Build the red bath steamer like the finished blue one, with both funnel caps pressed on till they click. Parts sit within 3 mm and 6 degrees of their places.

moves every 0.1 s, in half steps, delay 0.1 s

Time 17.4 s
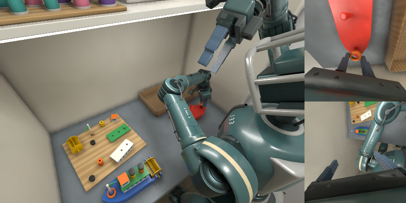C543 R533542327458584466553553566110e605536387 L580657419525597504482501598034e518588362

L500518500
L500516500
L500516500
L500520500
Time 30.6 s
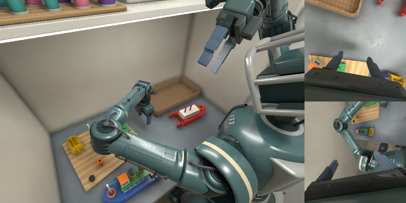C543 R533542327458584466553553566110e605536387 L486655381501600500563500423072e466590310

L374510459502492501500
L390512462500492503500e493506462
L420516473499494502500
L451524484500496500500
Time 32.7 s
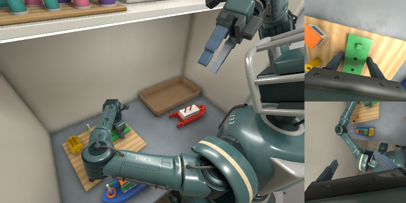C543 R533542327458584466553553566110e605536387 L453673370500600500569500428072e463600299

hold
L500500500500500500493
hold
L500500500500500500493
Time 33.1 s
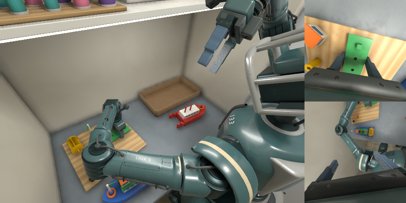C543 R533542327458584466553553566110e605536387 L453673370500600500569500428059e463600299

hold
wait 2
L506488502500500500493
L518468507
L545456515500504500500e502476507
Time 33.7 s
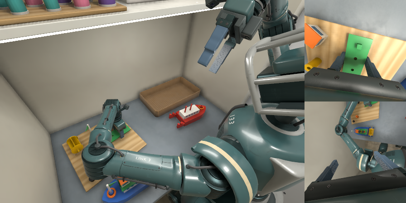C543 R533542327458584466553553566110e605536387 L453672371500600500569500428058e463599299

L580456527500506500500e504472520
L607458535498508499500e507478535
L622458540498508499500e510480546
L628458542501508498500e515476556
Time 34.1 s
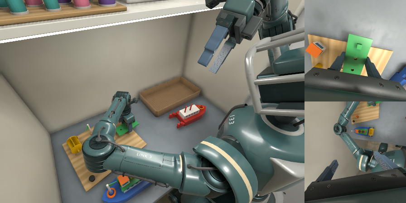C543 R533542327458584466553553566110e605536387 L468663376500600500567500425057e464595303

L629458543501508498500e522476567
L629456543500508497500e526476570
L628456542498508499500e534476577
L628456542500508500500e543474582
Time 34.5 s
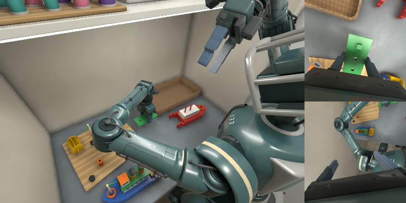C543 R533542327458584466553553566110e605536387 L494654385501600500562499422057e468590316

L629456543500510500500e553472586
L629458543501510498500e560472584
L628458542501508498500e566472579
L628460542501508498500
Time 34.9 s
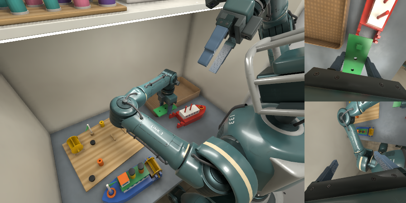C543 R533542327458584466553553566110e605536387 L521645394500600500557499418057e479584333

L629462543500510500500
L620480538500510500500
L603510534501508498500e576502556
L570534524
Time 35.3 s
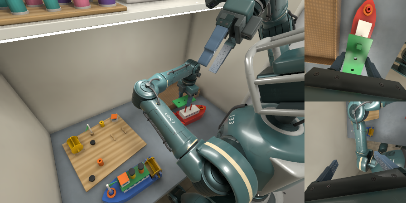C543 R533542327458584466553553566110e605536387 L547638403500600499551499414057e496580349

L536540513501502498500
L512532505
L502516501
hold
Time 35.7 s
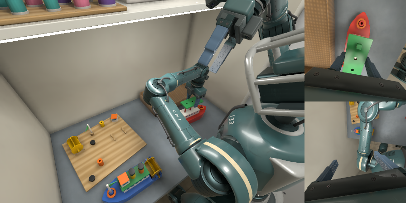C543 R533542327458584466553553566110e605536387 L557645406501600500549499413057e503583355

hold
L500504497
L500510497499500502500
L500512497
